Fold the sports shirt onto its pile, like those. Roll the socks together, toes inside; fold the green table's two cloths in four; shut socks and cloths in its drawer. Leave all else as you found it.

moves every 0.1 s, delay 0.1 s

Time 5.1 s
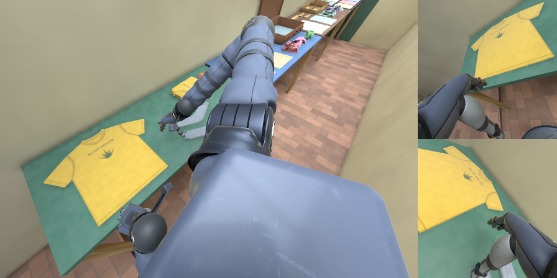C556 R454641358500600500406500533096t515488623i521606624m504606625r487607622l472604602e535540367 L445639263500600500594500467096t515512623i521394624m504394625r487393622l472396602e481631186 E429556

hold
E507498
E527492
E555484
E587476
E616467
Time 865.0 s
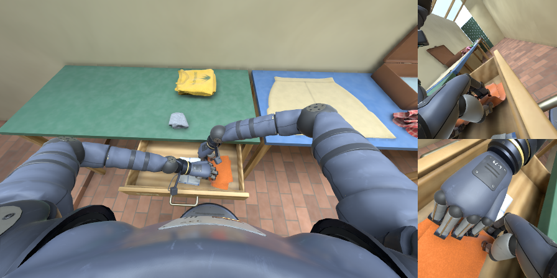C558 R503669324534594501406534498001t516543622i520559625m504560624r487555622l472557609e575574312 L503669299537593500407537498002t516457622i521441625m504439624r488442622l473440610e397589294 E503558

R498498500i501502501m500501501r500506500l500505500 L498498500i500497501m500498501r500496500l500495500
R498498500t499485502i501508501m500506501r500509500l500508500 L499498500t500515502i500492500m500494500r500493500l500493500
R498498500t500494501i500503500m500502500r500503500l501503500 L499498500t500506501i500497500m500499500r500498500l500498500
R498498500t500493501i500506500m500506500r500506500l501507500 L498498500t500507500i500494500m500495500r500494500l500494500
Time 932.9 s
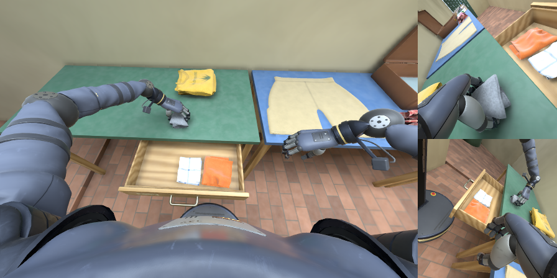C558 R581616304501600500401501514044t514518624i521576625m504576625r487577622l472579609e640549237 L459645370500600500400500500062t516487625i521412626m504408625r487410621l472408608e404563310 E503558

Lt500493499i500507500m500507500r500507500l500507500
Lt500492499i500507500m500507500r500507500l500506500
Li500507500m500506500r500507500l500506500
Lt500497500m500505500r500507500l500506500
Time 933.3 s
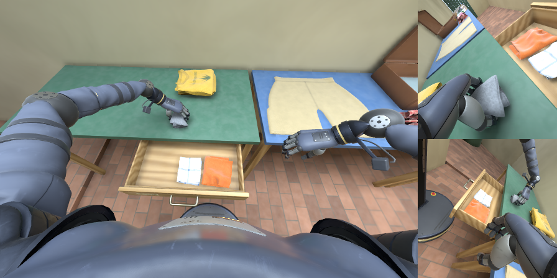C558 R581616304501600500401501514044t514518624i521576625m504576625r487577622l472579609e640549237 L459645370500600500400500500047t515480624i521420625m504416625r487418621l472417609e404563310 E503558

Lm500504500r500506500l500506500
Lt500501501i500502500m500503500r500505500l500505500
Lm500503500r500504500l500504500
hold
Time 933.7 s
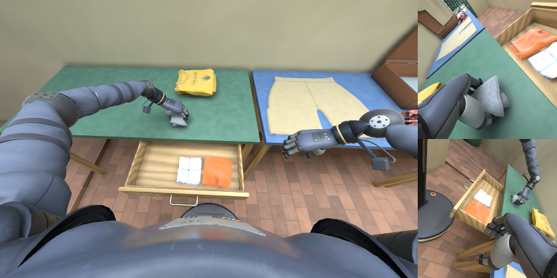C558 R581616304501600500401501514044t514518624i521576625m504576625r487577622l472579609e640549237 L459645370500600500400500500040t515478624i521424625m504421625r487426621l472424609e404563310 E503558

Li500501500m500502500r500502500l500502500
Li500502500r500502500l500502500
Lt500501500i500501500r500500501l501500500
Lt500504500i500498500m500498500r500495500l500495500
Lt500507500i500495500m500496500r500491500l500492500
Lt500507500i500495500r500491500l500492500
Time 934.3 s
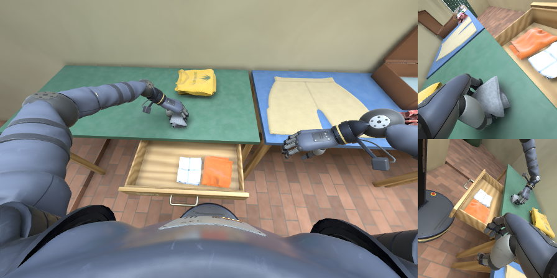C558 R581616304501600500401501514044t514518624i521576625m504576625r487577622l472579609e640549237 L459645370500600500400500500040t515480624i521425625m504424625r487428622l473426609e404563310 E503558

Ll500494500
Lr500498500l500497500
Li500499500
Lt500498500i500501500m500502500r500502500l500501500
Lt500494500i500502500m500501500r500506500l500506500
Lt500490499i500505500m500502500
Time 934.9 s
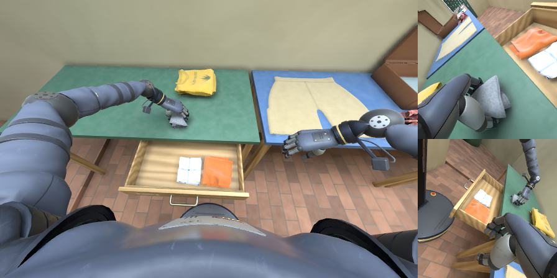C558 R581616304501600500401501514044t514518624i521576625m504576625r487577622l472579609e640549237 L459645370500600500400500500051t515486624i521420625m504420625r487420622l472418609e404563310 E503558

Lt500488498i500506499m500502499r500505500l500505500
Lm500503499r500503500l500503500
Li500504500m500504500r500504500l500504500
Lt500500501i500501500m500502500
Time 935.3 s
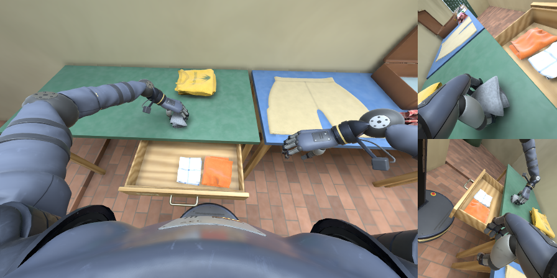C558 R581616304501600500401501514044t514518624i521576625m504576625r487577622l472579609e640549237 L459645370500600500400500500036t515475623i521426625m504423625r487426622l472424609e404563310 E503558

Lt500502501r500503500l500503500
Li500501500m500501500r500503500l500503500
L500497500
L500492500t500501500
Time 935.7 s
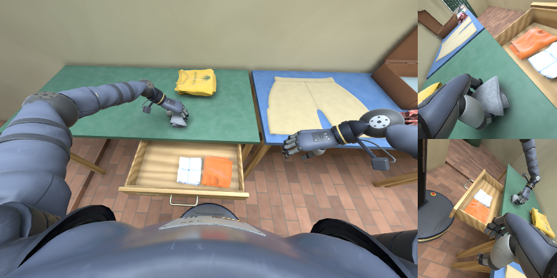C558 R581616304501600500401501514044t514518624i521576625m504576625r487577622l472579609e640549237 L460645370500600500400500500035t515476624i521427625m504425625r487430622l472428609e404563310 E503558

L499489500
L499489500
L500489500t500501500i500499500
L500489500
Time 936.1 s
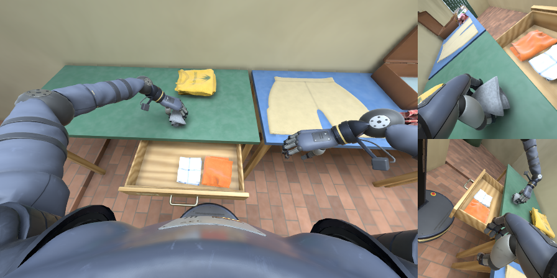C558 R581616304501600500401501514044t514518624i521576625m504576625r487577622l472579609e640549237 L459640370500600500400500500035t515477624i521428625m504426625r487431622l472429609e402561310 E503558

L500490500
L500490500
L500492500
hold
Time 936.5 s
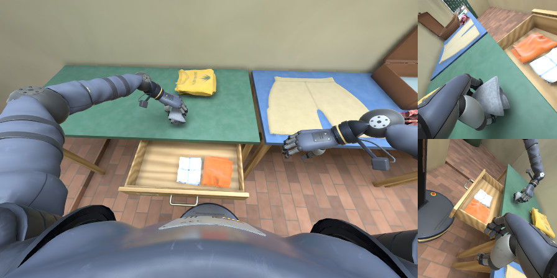C558 R581616304501600500401501514044t514518624i521576625m504576625r487577622l472579609e640549237 L459636370500600500400500500036t515478624i521427625m504426625r487431622l472429609e401559310 E503558

hold
hold
L500495498
L500489496
L499485496
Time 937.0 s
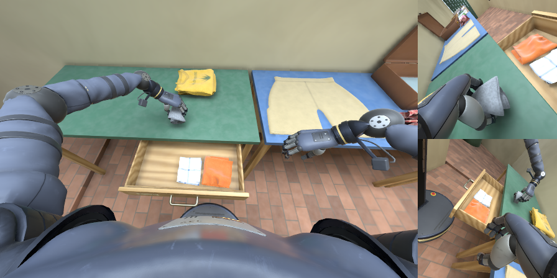C558 R581616304501600500401501514044t514518624i521576625m504576625r487577622l472579609e640549236 L459634370500600500400500500036t515478624i521427625m504426625r487431622l472429609e400558309 E503558

L499485496e494488497
L500486497
L499487496
L498491488
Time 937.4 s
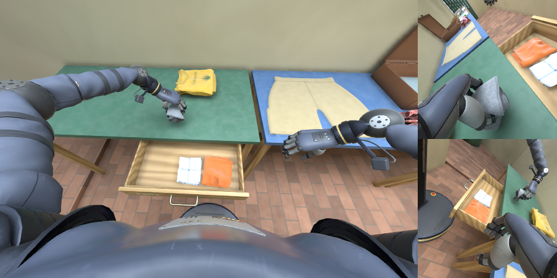C558 R581616304501600500401501514044t514518624i521576625m504576625r487577622l472579609e640549237 L459628368500600500400500500036t515478624i521427625m504426625r487431622l472429609e398554308 E503558

L496494481
L495497477
L496497477
L496497477e485491487
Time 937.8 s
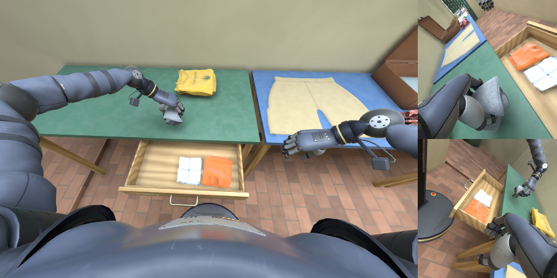C558 R581616304501600500401501514044t514518624i521576625m504576625r487577622l472579609e640549237 L458626360500600500400500500036t515478624i521427625m504426625r487431622l472429609e392552304 E503558

L496497477
L496497476
L495498476
L495500477500501500500
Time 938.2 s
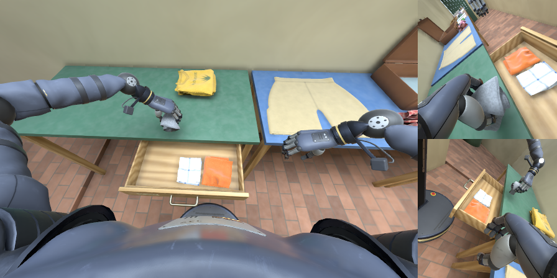C558 R581617304501600500401501514044t514518624i521576625m504576625r487577622l472579609e640549237 L456625350500600500400500500036t515478624i521427625m504426625r487431622l472429609e385549298 E503558

L495504476499502500500
L494506475499502500500
L494506475500502500500
L494506475500502500500e489498486
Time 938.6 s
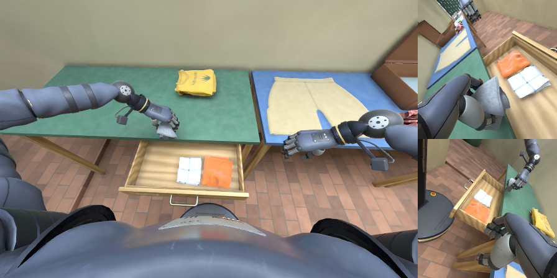C558 R581616304501600500401501514044t514518624i521576625m504576625r487577622l472579609e640549237 L453627340500600500400500502036t515478624i521427625m504426625r487431622l472429609e380550291 E503558

L494506476500502500500
L494505476
L495506476499502500500
L495511479
